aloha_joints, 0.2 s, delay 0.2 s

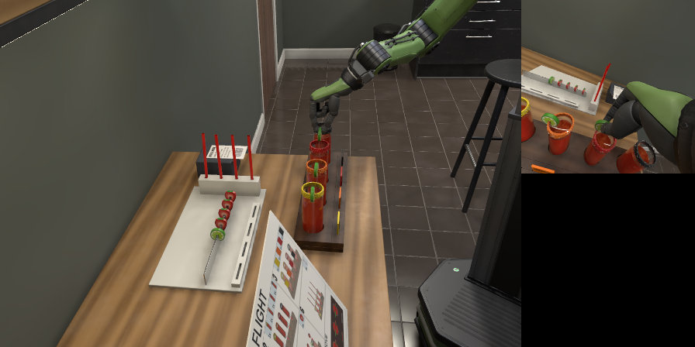R joints 0 35 102 -75 76, 494 -428 1048, 24 3 -97, 45 -89 9, 0, tips 15 39 125, 16 56 126, 6 44 66, -10 41 58. Torso joints 933. Base. Camera 1391 255 1644, -58 -60 -55, -69 72 -6
[0.008, 0.615, 1.783, -1.301, 1.320, 0.00, 0.015, 0.039, 0.125, 0.016, 0.056, 0.126, 0.006, 0.044, 0.066, -0.010, 0.041, 0.058, 0.933, 0.000, 0.000, 0.000]

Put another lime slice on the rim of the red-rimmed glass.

[0.015, 0.586, 1.715, -1.226, 1.293, 0.00, 0.015, 0.045, 0.122, 0.017, 0.049, 0.124, 0.006, 0.044, 0.066, -0.010, 0.041, 0.059, 0.933, 0.000, 0.000, 0.000]
